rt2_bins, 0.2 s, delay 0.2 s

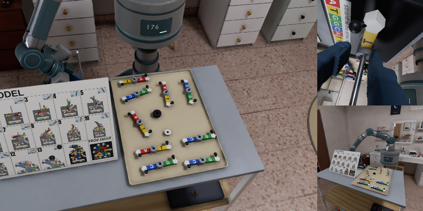R 454 -344 50, -2 64 -77, -100 -2 1, 33. Base. Camera 1232 -298 962, -57 19 -80, 21 97 8

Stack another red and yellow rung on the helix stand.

0 127 128 128 128 128 128 163 128 128 128
